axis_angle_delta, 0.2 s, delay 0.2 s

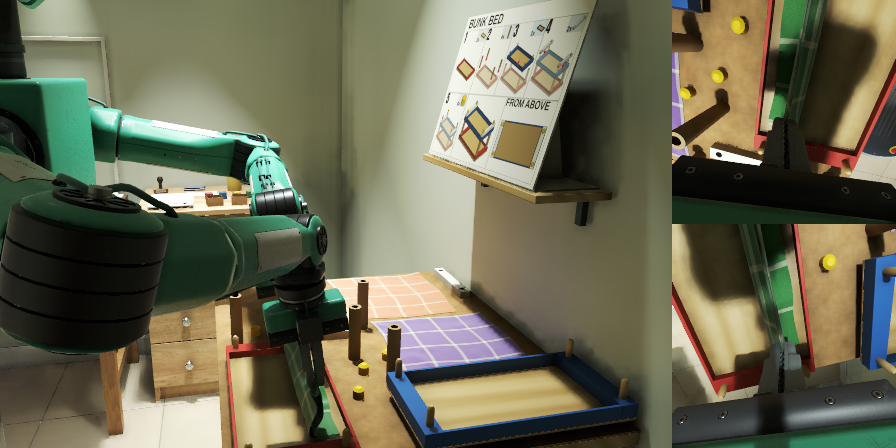R 495 -295 95, 13 0 -99, 99 0 13, 3. L 495 -123 94, 14 0 -99, -99 1 -14, 3. Base. Camera 361 -998 518, 22 94 -26, 97 -23 0

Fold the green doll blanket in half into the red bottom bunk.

right position: -1.7 0.0 -2.0; rotation: -0.02 -1.00 -0.06 3.5; gripper: 0.0
left position: -1.8 0.0 -2.0; rotation: 0.05 -1.00 0.00 3.3; gripper: 0.0
base: 0.0 0.0 0.0
